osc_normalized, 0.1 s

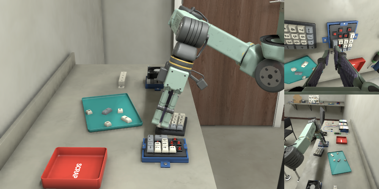R 565 253 77, 29 20 -94, -10 98 18, 14. Base. Camera 467 1071 498, 17 -91 -39, -98 -18 -1

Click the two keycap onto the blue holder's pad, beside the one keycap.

[-0.052, 0.087, -0.017, -0.099, 0.118, 0.028, 0.83, 0.000, 0.000, 0.000]
